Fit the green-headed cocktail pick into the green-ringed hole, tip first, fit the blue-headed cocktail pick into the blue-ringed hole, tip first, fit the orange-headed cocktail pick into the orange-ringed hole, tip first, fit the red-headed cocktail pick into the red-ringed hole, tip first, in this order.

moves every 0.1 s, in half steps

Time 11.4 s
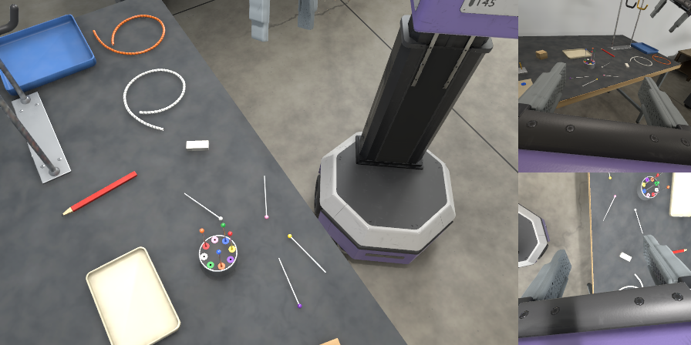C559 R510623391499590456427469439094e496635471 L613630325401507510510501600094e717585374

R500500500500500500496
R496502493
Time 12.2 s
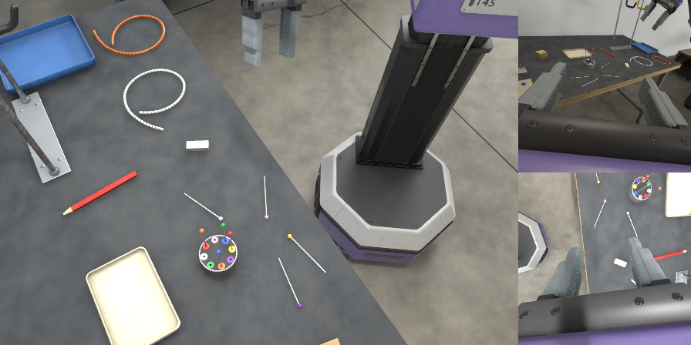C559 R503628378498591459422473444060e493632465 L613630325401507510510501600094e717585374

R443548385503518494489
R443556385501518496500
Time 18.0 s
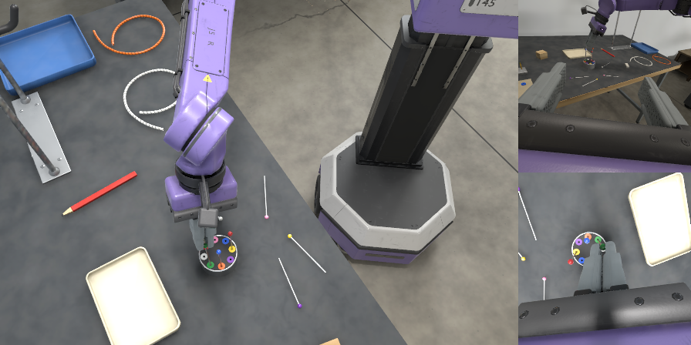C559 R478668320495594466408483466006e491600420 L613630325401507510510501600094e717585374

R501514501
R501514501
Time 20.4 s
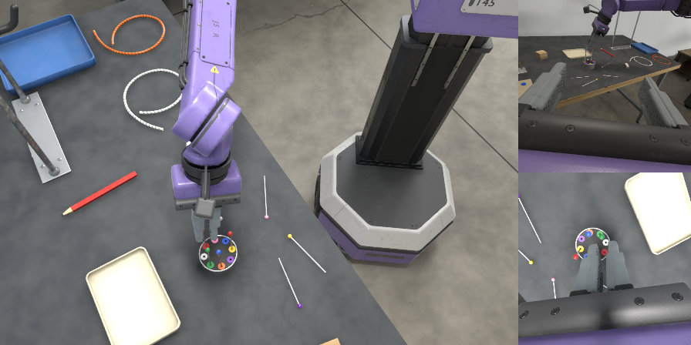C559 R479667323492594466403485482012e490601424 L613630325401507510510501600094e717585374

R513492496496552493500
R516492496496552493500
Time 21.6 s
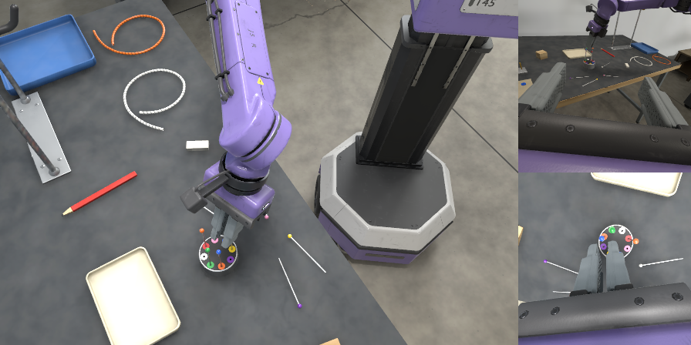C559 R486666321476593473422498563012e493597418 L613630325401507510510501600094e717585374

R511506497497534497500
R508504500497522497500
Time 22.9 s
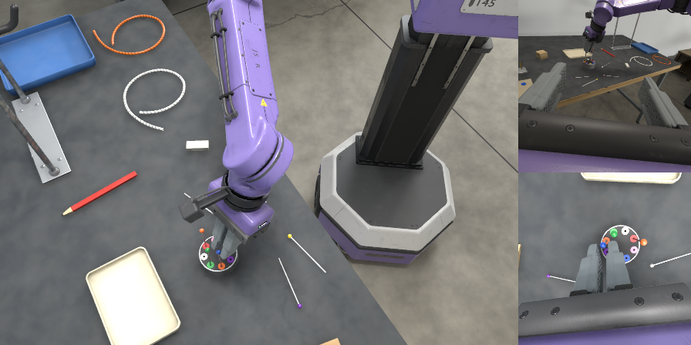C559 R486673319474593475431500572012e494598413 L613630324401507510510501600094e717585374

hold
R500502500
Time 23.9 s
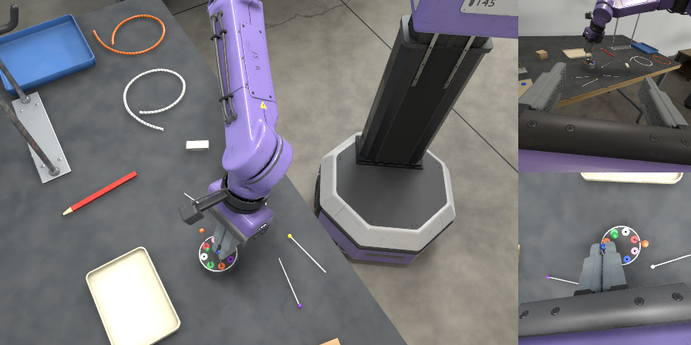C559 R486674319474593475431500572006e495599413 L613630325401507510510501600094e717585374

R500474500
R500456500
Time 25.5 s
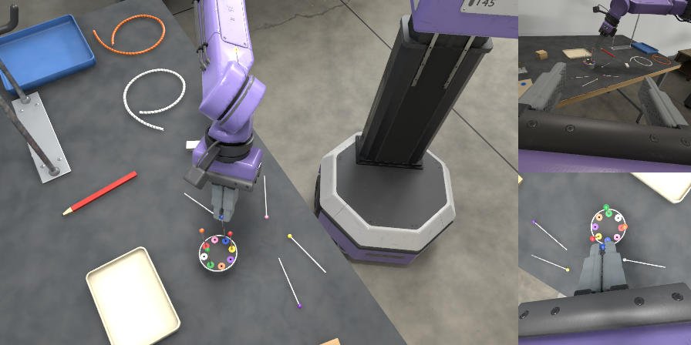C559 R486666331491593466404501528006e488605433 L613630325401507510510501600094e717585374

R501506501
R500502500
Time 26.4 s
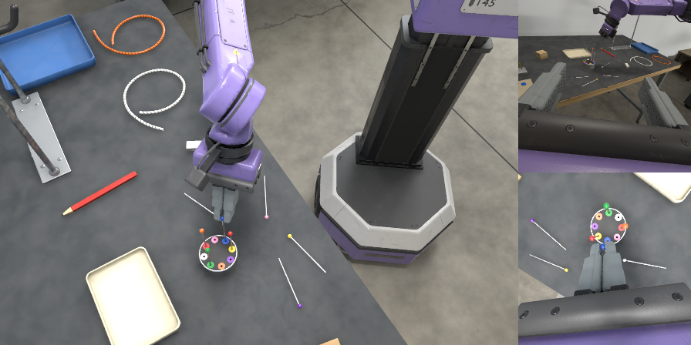C559 R486667331491593466404501528006e488605433 L613630325401507510510501600094e717585374

R500512500
R500514500
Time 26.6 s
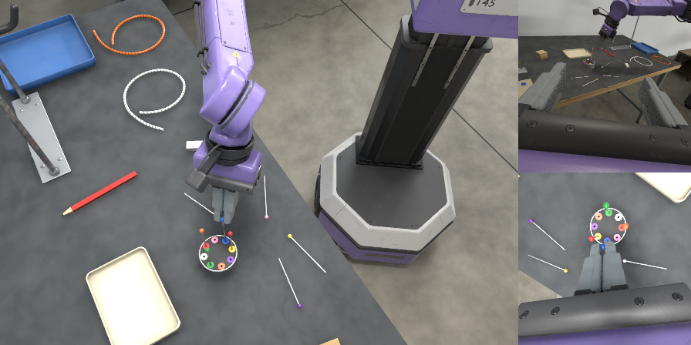C559 R486668331491593465404500528006e488605433 L613630325401507510510501600094e717585374

R500514500
R500516500
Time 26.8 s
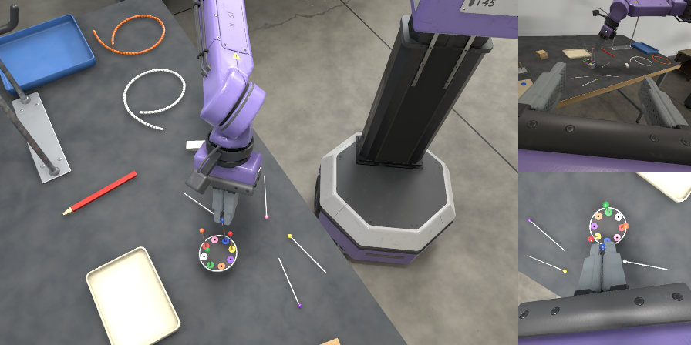C559 R486669331491593466404500528006e488605433 L613630325401507510510501600094e717585374

R500514500
R500514500
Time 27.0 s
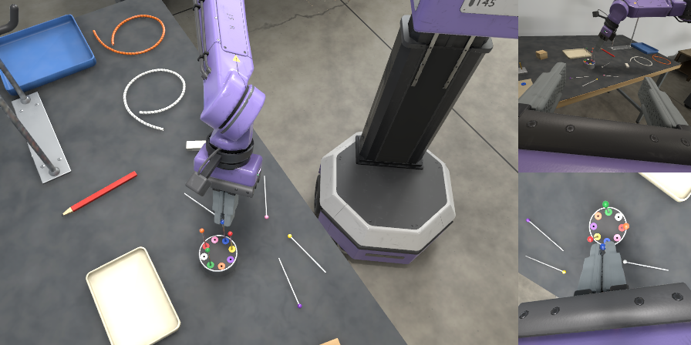C559 R486670331491593466404500528006e488605433 L613630325401507510510501600094e717585374

R500514500
R500514500
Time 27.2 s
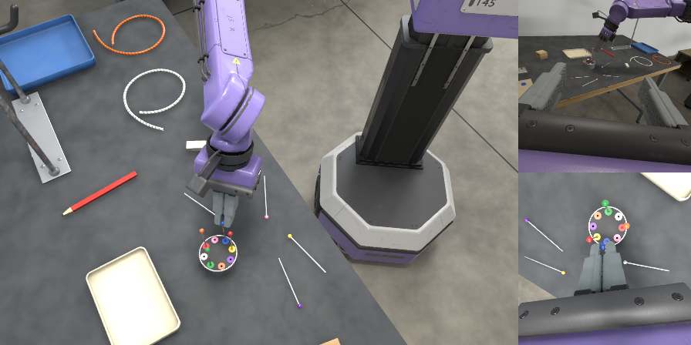C559 R486672331491593466404501528006e488605433 L613630325401507510510501600094e717585374

R500516500
R501514501
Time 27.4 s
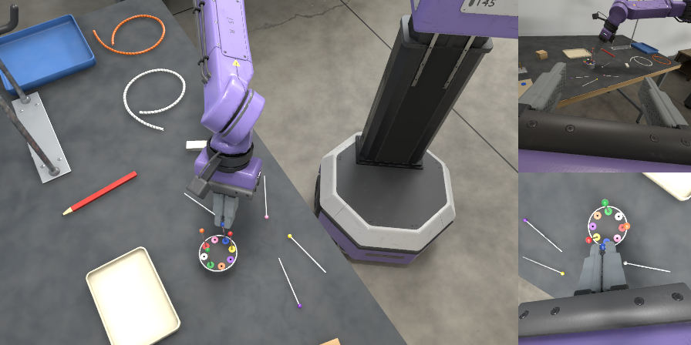C559 R486673331491593465404501528006e488605432 L613630325401507510510501600094e717585374

R501512501
hold
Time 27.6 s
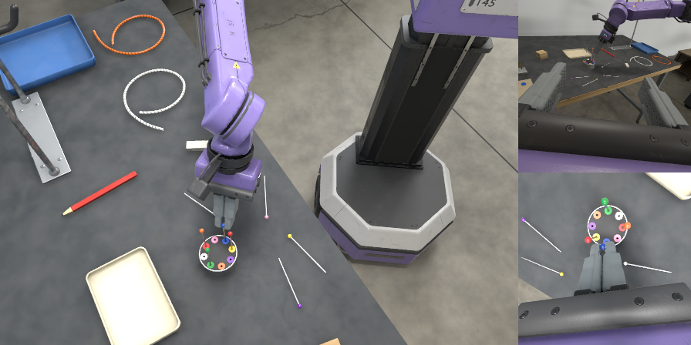C559 R486674331491593465404501528006e488606432 L613630325401507510510501600094e717585374

R500502500
hold
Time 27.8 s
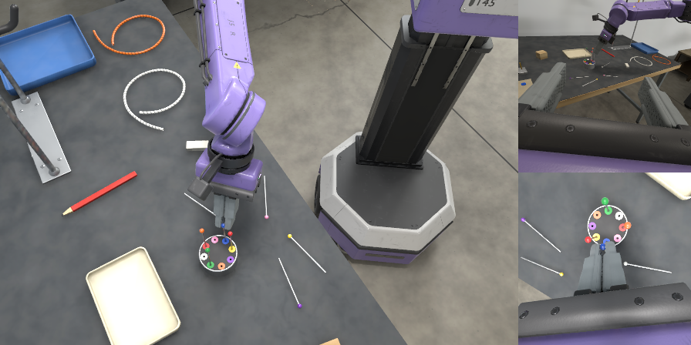C559 R486674331490593465404500528006e488606432 L613630325401507510510501600094e717585374

hold
R500502500501500501510
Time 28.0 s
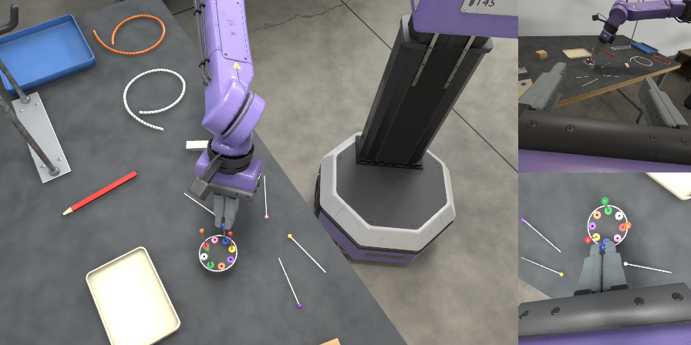C559 R486674331490593465404500528006e488606432 L613630325401507510510501600094e717585374

R500502500501500501507
hold
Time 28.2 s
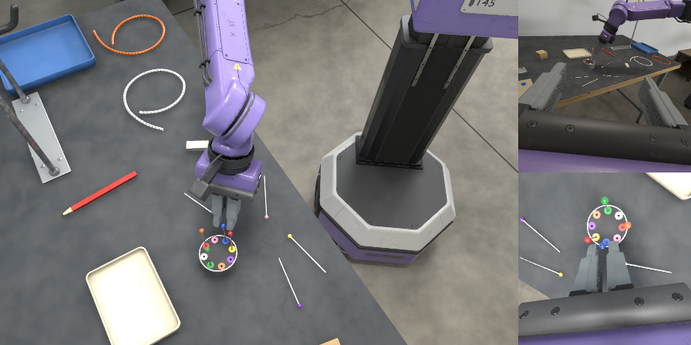C559 R486674331490593466404500528013e488606432 L613630325401507510510501600094e717585374

hold
R500492503
R503480509
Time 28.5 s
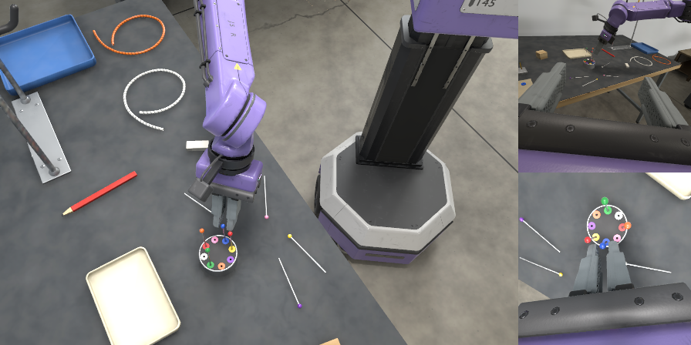C559 R486674331490593466404500528013e488605432 L613630325401507510510501600094e717585374

R504466513499504499500
R504456518500512497500
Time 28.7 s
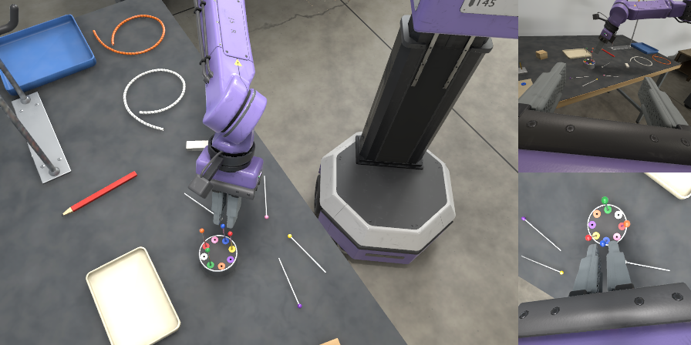C559 R486672332490593466404500528013e487606433 L613630324401507510510501600094e717585374

R501456516499522496500
R497468508499534496500
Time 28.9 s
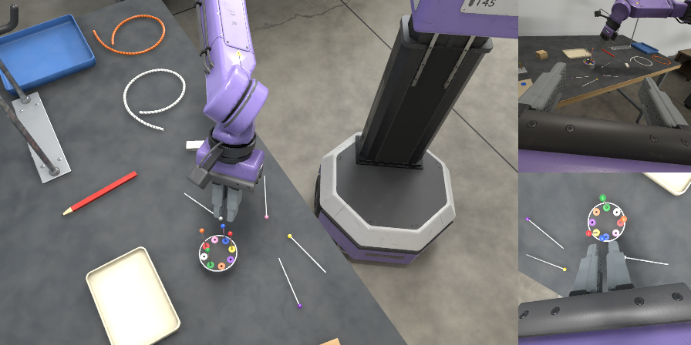C559 R486668333489593466405501532013e487607435 L613630325401507510510501600094e717585374

R490480498497542494500
R486488491497548494500
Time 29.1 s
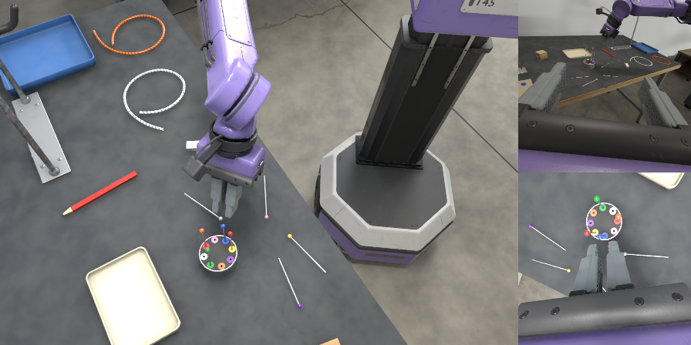C559 R486666334487593466409502542013e487606435 L613630325401507510510501600094e717585374

R482492487497550494500
R482494487497550494500
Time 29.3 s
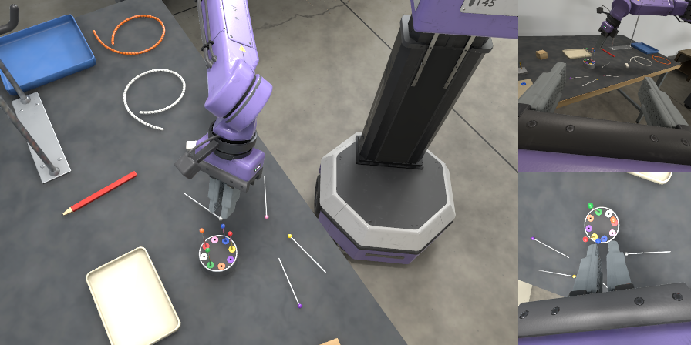C559 R485666333484593468416504554013e487605434 L613630324401507510510501600094e717585374

R479498487497550494500
R480502489497550494500
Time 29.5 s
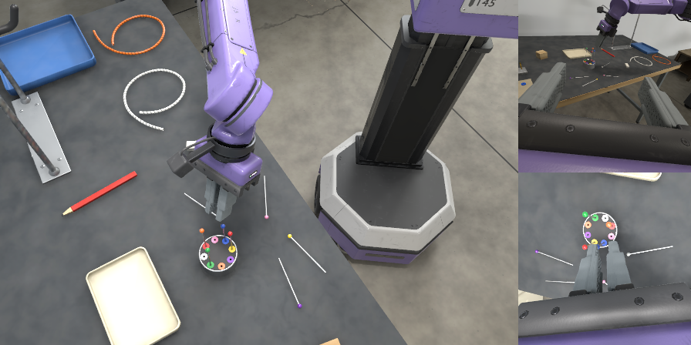C559 R483665332482593469424506565013e488604432 L613630325401507510510501600094e717585374

R480506489497546494500
R485508490499538496500
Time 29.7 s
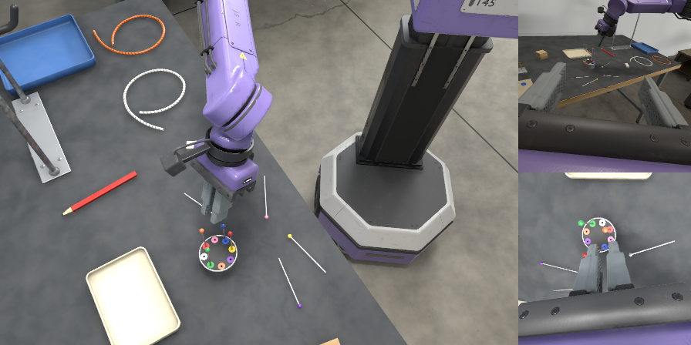C559 R481666331479593471433508574013e489602429 L613630325401507510510501600094e717585374

R489508494500526497500
hold
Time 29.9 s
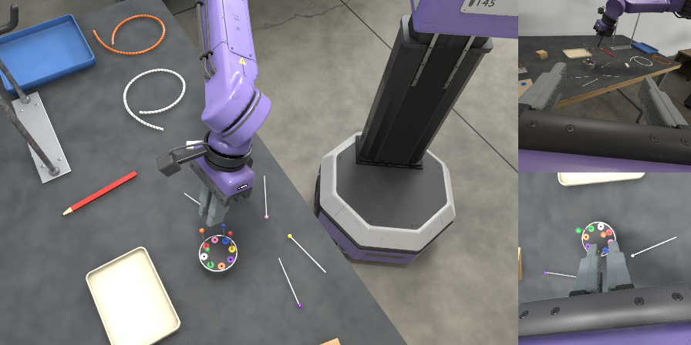C559 R480666330478594473440509580013e489601428 L613630324401507510510501600094e717585374

R499502499500506500500
hold
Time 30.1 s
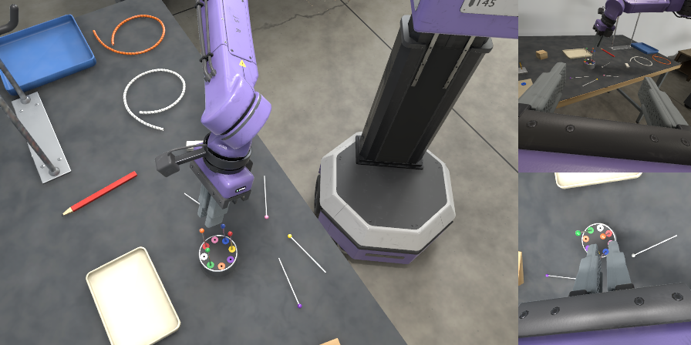C559 R480667330477594474442509581013e489601427 L613630324401507510510501600094e717585374

R500500500
hold
R500502500
R497512497
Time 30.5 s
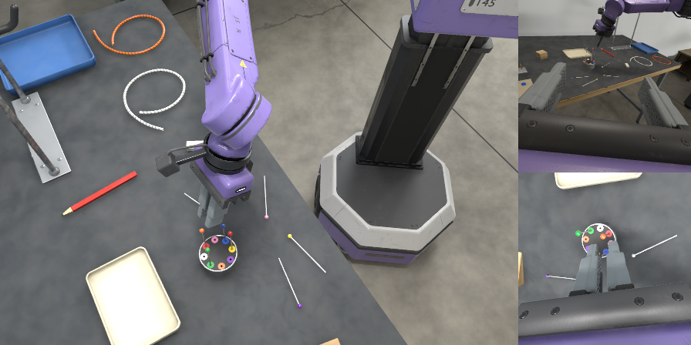C559 R480667330477594474442509581013e489601427 L613630324401507510510501600094e717585374

R493524493
R490534490
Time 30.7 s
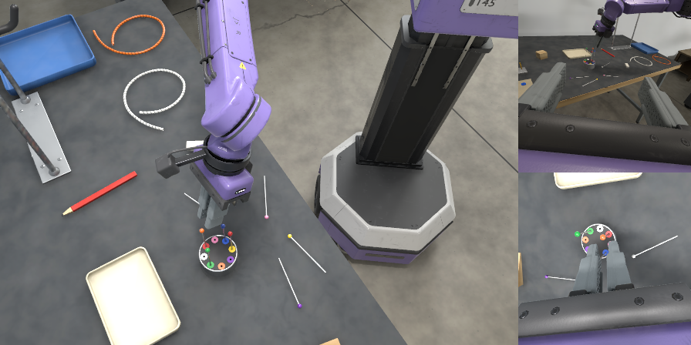C559 R480668329477594474442509581013e489601426 L613630325401507510510501600094e717585374

R490536487
R492530491
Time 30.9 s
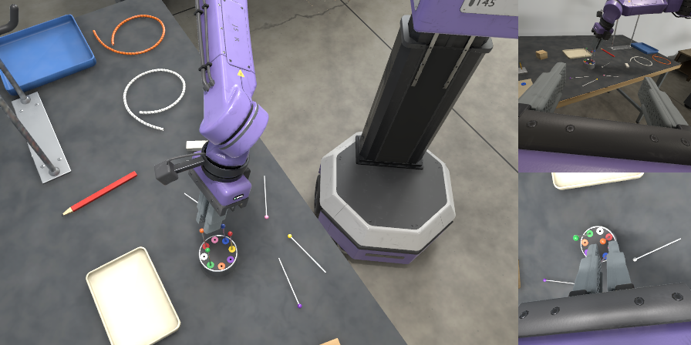C559 R479671328477594474442509581013e490601425 L613630325401507510510501600094e717585374

R496522493
hold
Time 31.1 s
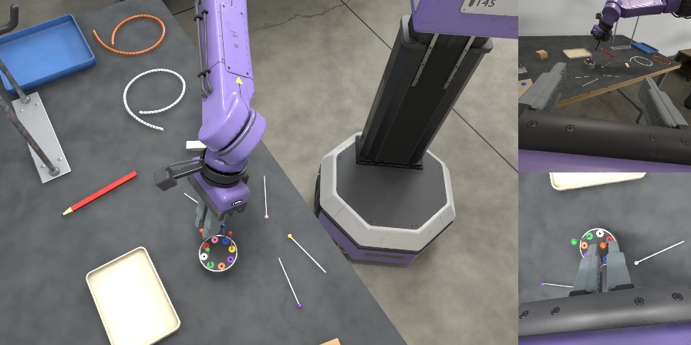C559 R478673328477594474443509581013e490602424 L613630324401507510510501600094e717585374

hold
hold
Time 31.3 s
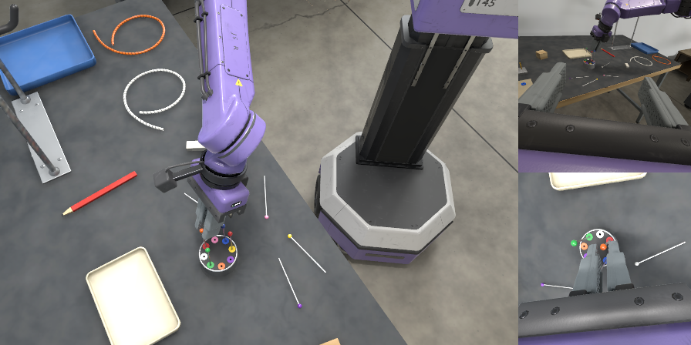C559 R478674328477594474442509581013e490602423 L613630325401507510510501600094e717585374

R500500500500500500487
hold
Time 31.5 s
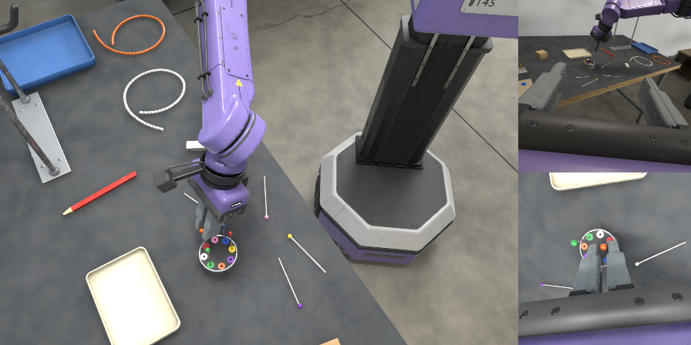C559 R478674328477594474442509581007e490602423 L613630325401507510510501600094e717585374

hold
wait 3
R500488500
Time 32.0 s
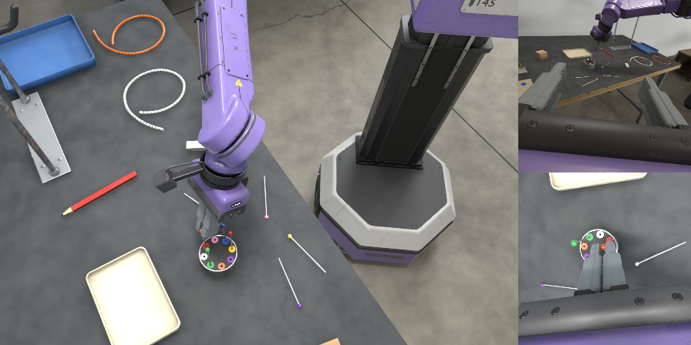C559 R478674328477594474442509581006e490602423 L613630325401507510510501600094e717585374

R500474500
R500456500
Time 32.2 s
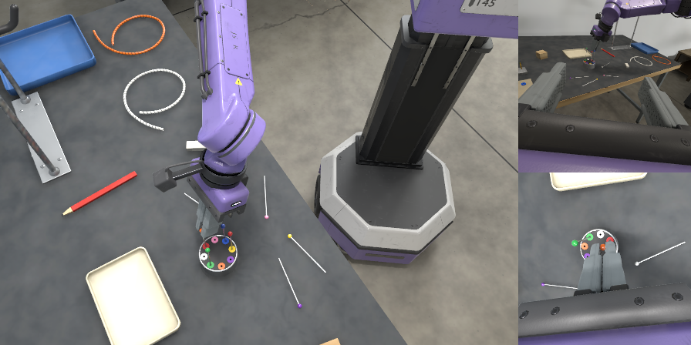C559 R478673327477594474442509581006e490601424 L613630324401507510510501600094e717585374

R503448500
R510452493
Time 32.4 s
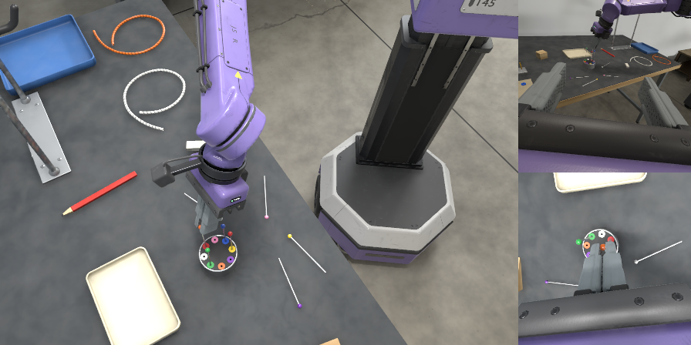C559 R478669327477594474442509581006e490601424 L613630325401507510510501600094e717585374

R519466485
R530482468
